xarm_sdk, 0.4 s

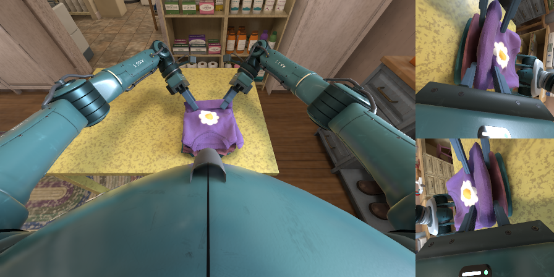R 526 -56 875, -47 58 -67, 82 1 -57, 38. L 523 48 872, -48 -57 -67, -82 1 58, 36. Base. Head 0 56. Camera 100 0 1281, 56 0 -83, 0 -100 0
right.set_servo_cartesian([526.0, -56.3, 874.6, -139.4, -28.7, 68.2])
right.set_gripper_position(290)
left.set_servo_cartesian([523.3, 48.0, 871.5, 139.3, -27.9, -68.8])
left.set_gripper_position(282)
base.move(0.0, 0.0, 0.0)
head.move(0.1, 56.1)

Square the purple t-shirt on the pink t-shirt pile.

right.set_servo_cartesian([537.8, -57.0, 876.7, -143.9, -30.2, 70.5])
left.set_servo_cartesian([535.3, 48.4, 874.1, 144.0, -29.4, -71.0])
left.set_gripper_position(305)
